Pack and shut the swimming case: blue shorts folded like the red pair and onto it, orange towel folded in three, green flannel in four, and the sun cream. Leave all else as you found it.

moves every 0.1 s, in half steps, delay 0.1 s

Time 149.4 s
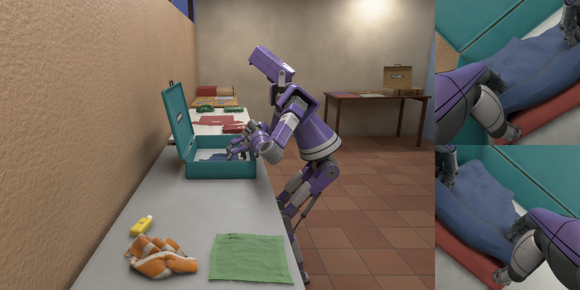C516 R527656729493600499401493490059t515510625i521584625m504583625r487584621e598639786 L525656685493600500599507491059t515490624i521416625m504416625r488416622e562613607

R507502499501500485500t501511499i500493500m500496500r500496500 L509502500498500486500t501486499i500507500m500503499r500505500
R512504499502500487500t500499500i500498500m500498500r500501500 L512502499500500487500t500498500i500501500m500501500r500503500
R513504500501500489500t500504500i500497500r500497500 L513504500499500488500t500491499i500507499m500505499r500504500
R514502498501500489500t499496500m500498500r500501500 L516504499499500488500t499505500i500501500m500503500r500499500
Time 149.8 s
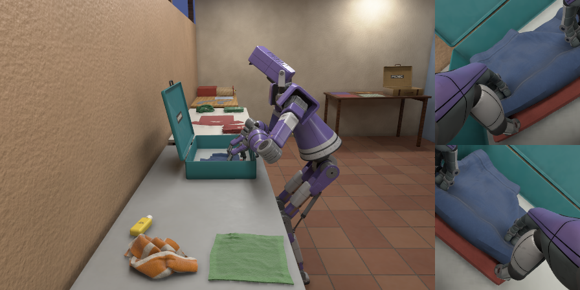C516 R528657729503600500401503490046t516519624i521579625m504580625r487578621e595639785 L527657685503600500600497491046t516480624i521421625m504418625r488421622e560612607

R513502500501500489500t499499500i500497500m500497500r500499500 L513502500498500490500t499502500i500502500r500501500
R513502500501500489500t500502500i500498500m500499500r500497500 L513502500498500490500m500503501
R513500500501500489500t500510499i500495500m500498500 L513500500500500491500
R507492499t500502500i500498500m500499500r500498500 L506492501499500493500m500503500
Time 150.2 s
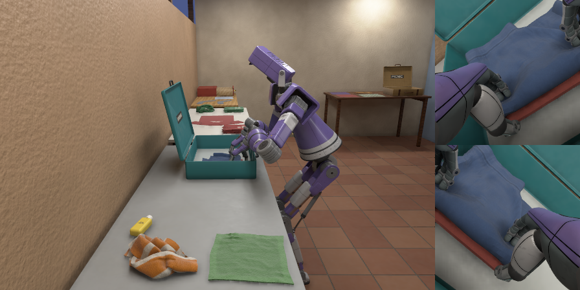C516 R532657729511599501401511491047t515517624i521578625m504579625r487577621e594639784 L531657685511599499599489491046t515483624i521422625m504421625r488422622e560612608

R498482499t500497500m500498500r500502500 L498482499500500496500i500502501
R491476500 L491476500m501502500
R489474499 L489474499i500501500
R493484501 L493484501m500499500
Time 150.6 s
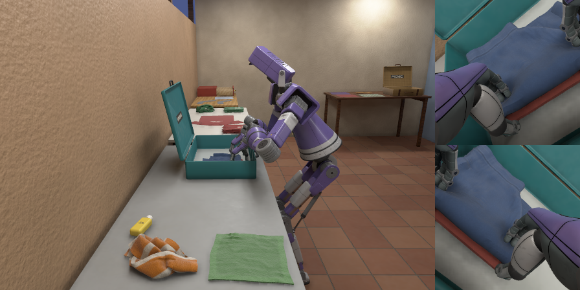C516 R532654729513599501401513490044t515518624i521577625m504577625r487577621e591640782 L531654685514599499599486491044t515483624i521423626m504424625r488423622e558611608

L497494501
Li500499500
hold
R500498500
